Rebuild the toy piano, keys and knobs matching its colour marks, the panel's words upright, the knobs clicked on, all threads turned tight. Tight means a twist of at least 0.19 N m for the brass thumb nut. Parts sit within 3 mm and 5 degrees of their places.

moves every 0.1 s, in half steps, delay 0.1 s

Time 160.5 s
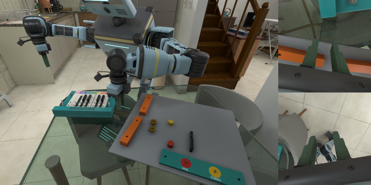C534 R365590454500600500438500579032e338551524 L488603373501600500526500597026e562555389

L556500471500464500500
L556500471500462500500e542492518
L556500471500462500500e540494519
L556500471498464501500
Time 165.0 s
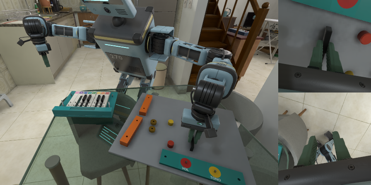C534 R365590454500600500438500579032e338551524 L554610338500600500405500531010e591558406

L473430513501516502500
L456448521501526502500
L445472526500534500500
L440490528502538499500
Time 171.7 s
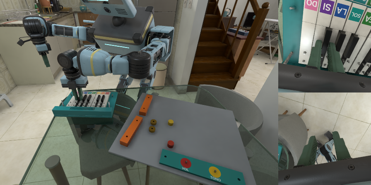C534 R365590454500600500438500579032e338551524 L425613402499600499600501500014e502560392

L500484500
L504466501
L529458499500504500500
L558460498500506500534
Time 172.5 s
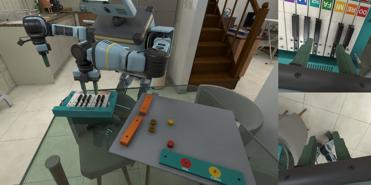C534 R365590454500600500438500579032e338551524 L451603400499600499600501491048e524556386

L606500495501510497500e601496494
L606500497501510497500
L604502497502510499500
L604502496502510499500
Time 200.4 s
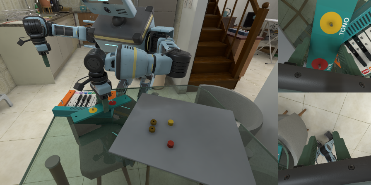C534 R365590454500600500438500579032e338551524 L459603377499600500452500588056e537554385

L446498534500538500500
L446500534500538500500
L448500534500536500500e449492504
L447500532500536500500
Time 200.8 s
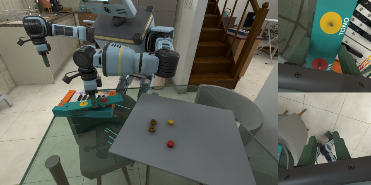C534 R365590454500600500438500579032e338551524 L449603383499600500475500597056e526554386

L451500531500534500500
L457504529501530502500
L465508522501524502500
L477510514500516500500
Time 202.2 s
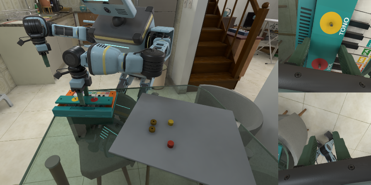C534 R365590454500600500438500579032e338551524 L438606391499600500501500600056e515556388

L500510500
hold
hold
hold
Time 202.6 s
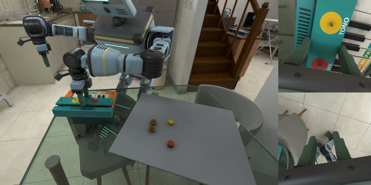C534 R365590454500600500438500579032e338551524 L438608391499600500501500600056e515556387

L500504500
L500510500
hold
hold
hold
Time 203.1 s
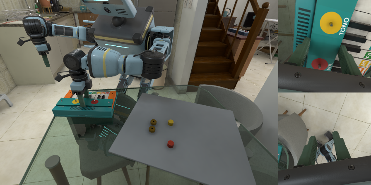C534 R365590454500600500438500579032e338551524 L438609390499600500501500600056e515557387

L500500500500500500510
L500500500500500500507
hold
hold
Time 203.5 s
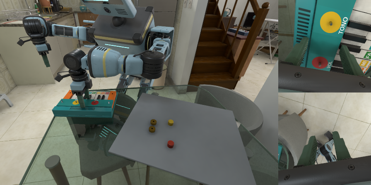C534 R365590454500600500438500579032e338551524 L438609391499600500501500600063e515557387

L500490500500500500479
L500474500
L517468494500496500500
L548476484500486500500
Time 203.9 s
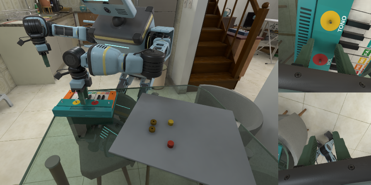C534 R365590454500600500438500579032e338551524 L440604390499600500498500600042e517555387

L577486477500476500500
L592494474500472500500
L598500472499472498500
L599502470501470497500e595496501
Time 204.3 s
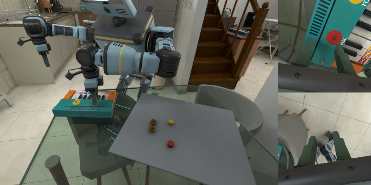C534 R365590454500600500438500579032e338551524 L460603383499600500477500597042e535555385

L599500470502470499500
L600498471500470500500
L600500471499470498500
L598500470501470497500
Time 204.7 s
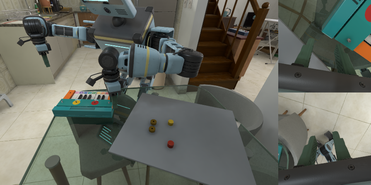C534 R365590454500600500438500579032e338551524 L480603377499600500458500591042e557555387

L598500470502470499500
L598500472500472500500
L596502473499472498500e577498536
L592506472499472498500e571496538
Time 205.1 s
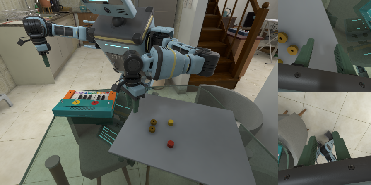C534 R365590454500600500438500579032e338551524 L504603370500600500437500577042e575555394

L584512475500474500500
L577522477500478500500
L558530483499482498500
L533536491499490498500
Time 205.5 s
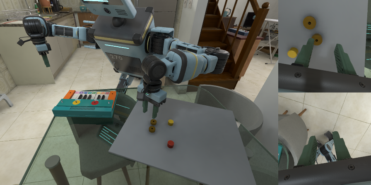C534 R365589454500600500438500579032e338551524 L518608366500600500426500567042e586557401

L511528496500496500500
L504514499
hold
hold
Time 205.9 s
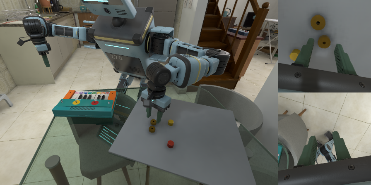C534 R365590454500600500438500579032e338551524 L519611365500600500425500566042e587558402

hold
L501514502
L503528503
L505532503
L503526501
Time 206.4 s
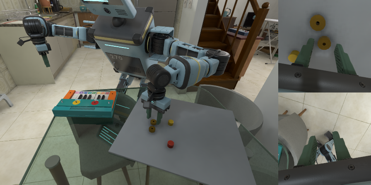C534 R365590454500600500438500579032e338551524 L520615366500600500425500566042e588560403

L500516500
hold
hold
L500500500500500500478
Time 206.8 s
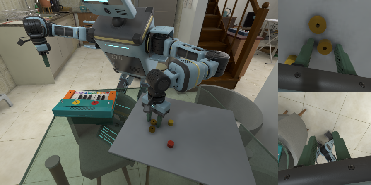C534 R365590454500600500438500579032e338551524 L520618366500600500425500566042e588560403

hold
hold
hold
hold
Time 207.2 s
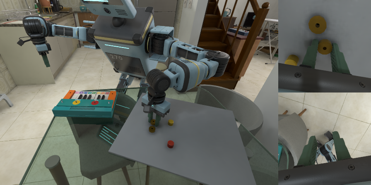C534 R365590454500600500438500579032e338551524 L520618366500600500425500566026e588561403

hold
L500480500500500500492
L496460501
L482440504
L463432508e470472478
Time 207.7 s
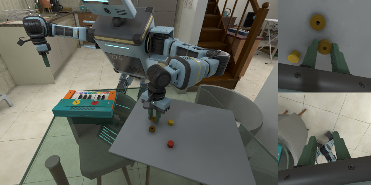C534 R365589454500600500438500579032e338551524 L517608366500600500425500566026e587559402

L431444514
L407468518
L396488522
L394496522
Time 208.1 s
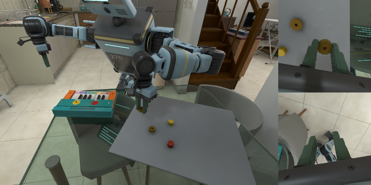C534 R365590454500600500438500579032e338551524 L497602371500600500425500566026e573555394

L394500522e412494463
L396500522e412494470
L396500522e408492475
L394500522
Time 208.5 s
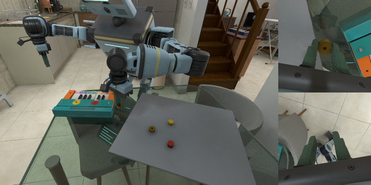C534 R365589454500600500438500579032e338551524 L474602376500600500425500566026e553554387

L394500522
L394502524
L394500524499500503500
L396498522
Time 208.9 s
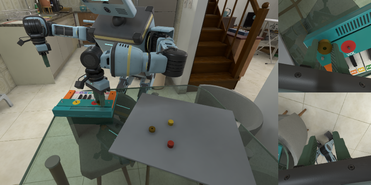C534 R365590454500600500438500579032e338551524 L451602381499600500425499566026e531553385

L396500522
L394500522
L396500522
L397500521
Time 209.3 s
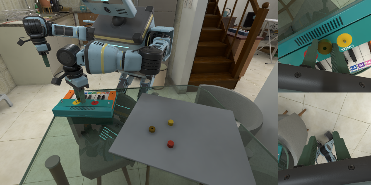C534 R365590454500600500438500579032e338550524 L430602386500600501425499566026e508553390

L406502520
L413502518
L433504514
L454508509
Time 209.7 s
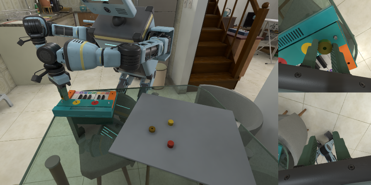C534 R365590454500600500438500579032e338550524 L412603390500600501425499566026e488553400

L480506502
hold
hold
hold
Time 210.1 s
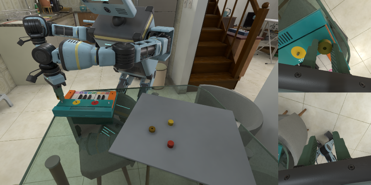C534 R365590454500600500438500579032e338551524 L409604391499600500425499566026e486554402

L500506500
L502512499
L502514499
L500512500
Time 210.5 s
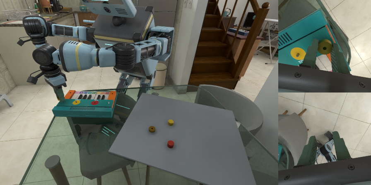C534 R365590454500600500438500579032e338551524 L409606391499600500425499566026e486555402

L500512500
L500510500
L500510500
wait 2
L503508501
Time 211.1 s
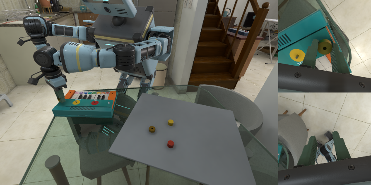C534 R365590454500600500438500579032e338551524 L409607391499600500425499566026e486555402

L504508505
hold
L503506501499500498500
hold
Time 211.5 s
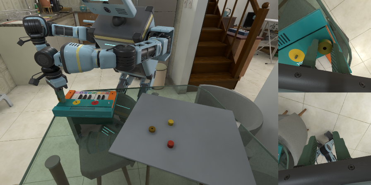C534 R365590454500600500438500579032e338551524 L409608391499600500425499566026e487556401

hold
hold
L500502500
hold
hold
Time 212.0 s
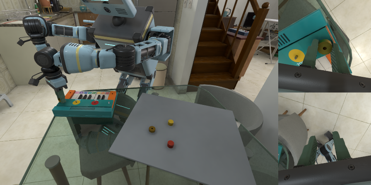C534 R365590454500600500438500579032e338551524 L409608391499600500425500566026e486556402

hold
L500500500500500500511
hold
hold
hold
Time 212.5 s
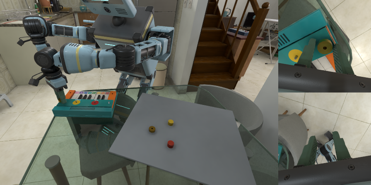C534 R365590454500600500438500579032e338551524 L409608391499600500425500566037e486556402

L500490500500500500506
L500472500
L519464494500494500500
L551472483500482500500
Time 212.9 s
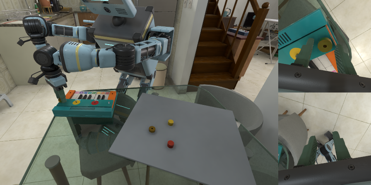C534 R365590454500600500438500579032e338551524 L411603391499600500424500565043e488553401

L582484473500472500500
L597494468502466499500
L603498466502464499500e601496456
L605500466500464500500e604494464
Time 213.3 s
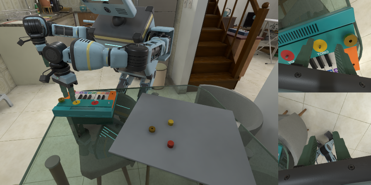C534 R365590454500600500438500579032e338551524 L431601384499600500410499545043e508552390

L605500466500464500500
L605500466502464499500
L605502466501464497500
L602500465501464497500
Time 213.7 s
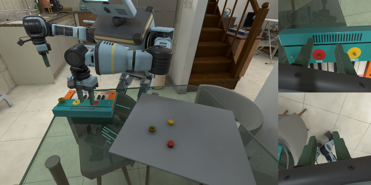C534 R365590454500600500438500579032e338551524 L454601376499600500402499518043e531552385

L602500465500464500500
L605500466500464500500
L605500466501464497500
L603500466501464497500e583496517
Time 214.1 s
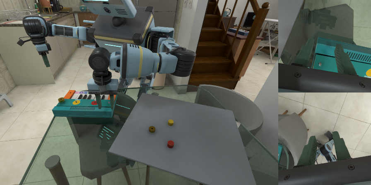C534 R365590454500600500438500579032e338551524 L476601368500600500400500490043e551553386

L603500466500464500500
L603500466500464500500
L601502467500466500500
L597506468499466498500
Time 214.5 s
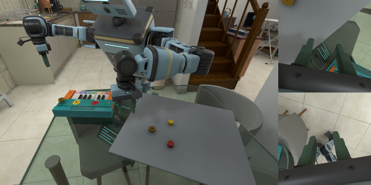C534 R365590454500600500438500579032e338551524 L499601360499600500407499464043e570554392

L587518471501470497500
L576530475502474499500
L555540482500480500500
L530542490e516508510
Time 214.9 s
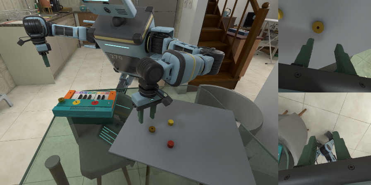C534 R365590454500600500438500579032e338551524 L515607355500600500416500446043e580557397

L511532496499496498500
L501514497
hold
hold
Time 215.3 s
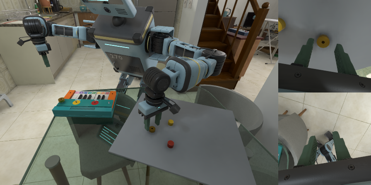C534 R365590454500600500438500579032e338551524 L517611354500600500417500444043e581557398

hold
L501514504
L502528506
L503532503
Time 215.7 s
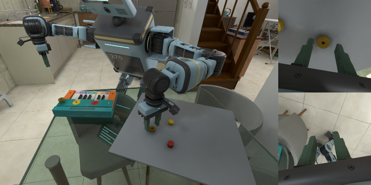C534 R365590454500600500438500579032e338551524 L517614355500600500417500444043e581558398

L503526501
L500516500
hold
hold
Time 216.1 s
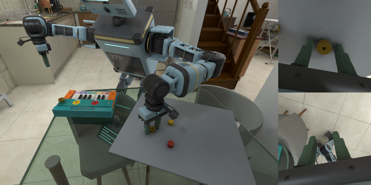C534 R365590454500600500438500579032e338551524 L517618355500600500417500444043e581560398

L501500502500500500477
hold
L500500500
hold
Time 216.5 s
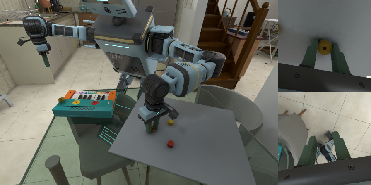C534 R365590454500600500438500579032e338551524 L517618355500600500417500444026e581560398

hold
hold
R500500500500478500507 L500482500500500500490
R500500500500454500500 L498460501
R500500500500428500500 L488438508500498500500
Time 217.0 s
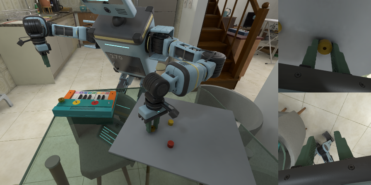C534 R365590454500600500422500562039e338551524 L517612355500600500417500444026e581559398

R500500500500406500500 L474424517500492500500
R500500500499398498500e503496503 L450436533500484500500e479472488
R500500500499398498500 L428460549500478500500
R500500500500398500500 L416480559500476500500
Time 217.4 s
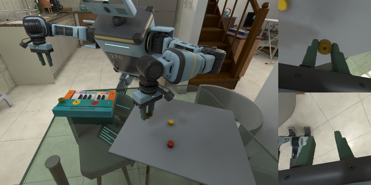C534 R365589454500600500400500491039e338551524 L504601364500600500425500434026e576554395

R500502500500396500500 L412492560500476500500
R500500500500396500500 L412498560501474502500
R498500501500398500500 L412500560501474502500e435488475
R500500500499396498500e498498501 L414500560500474500500
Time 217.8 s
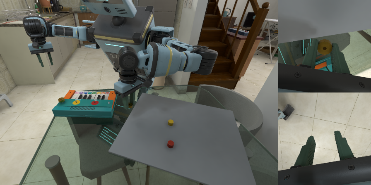C534 R365590454500600500436500423039e338552524 L485600378500600500439500421026e564552390

R500500500499396498500 L417502556500474500500
R500500500500398500500 L423506555501476502500
R500500500500398500500 L431512548501480502500
R500500500500396500500e500498500 L450518535500486500500
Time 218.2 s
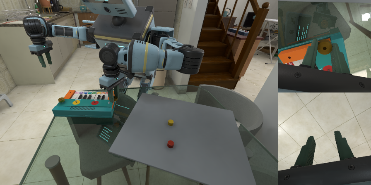C534 R365590453500600500499500400039e338552524 L471601388499600500452499412026e548551386

R500500500500396500500 L469522521500490500500
R500500500500396500500 L486516509
R500500500500400500500
R500500500500420500500
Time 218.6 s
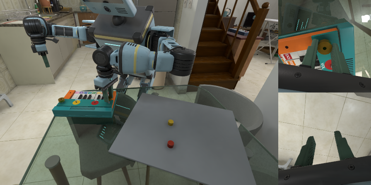C534 R365590453500600500570500428039e338553524 L467605391499600500456500410026e544553385

R502500499500440500500 L500498500
R510500486500462500500e498492482
R522500470500478500500
R534498451500480500500
